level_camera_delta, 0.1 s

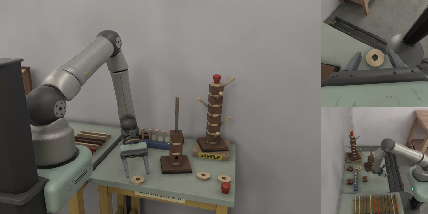R -91 630 1014, 22 72 -66, -95 0 -31, 73. Base. Camera 1391, 0 32 95, 100 -1 0

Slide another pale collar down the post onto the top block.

R500504500 B500500500
